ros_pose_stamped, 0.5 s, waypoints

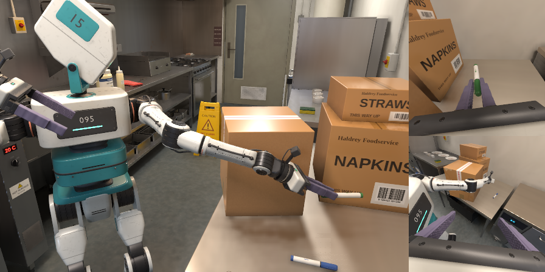R 353 -68 444, 16 78 -60, 98 -22 -2, 128. L 660 681 170, 41 80 -43, 89 -45 0, 19. Camera 1211 -69 695, -83 42 -36, 45 89 0
right_pose: {position: {x: 0.3531, y: -0.0679, z: 0.4440}, orientation: {x: -0.701, y: -0.556, z: -0.342, w: 0.287}}
right_gripper: {position: 0.1280}
left_pose: {position: {x: 0.6595, y: 0.6806, z: 0.1700}, orientation: {x: -0.720, y: -0.445, z: -0.453, w: 0.278}}
left_gripper: {position: 0.0189}

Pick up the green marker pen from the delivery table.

right_pose: {position: {x: 0.3529, y: -0.0677, z: 0.4873}, orientation: {x: -0.701, y: -0.556, z: -0.343, w: 0.287}}
left_pose: {position: {x: 0.6590, y: 0.6808, z: 0.2132}, orientation: {x: -0.720, y: -0.445, z: -0.453, w: 0.279}}
left_gripper: {position: 0.0000}
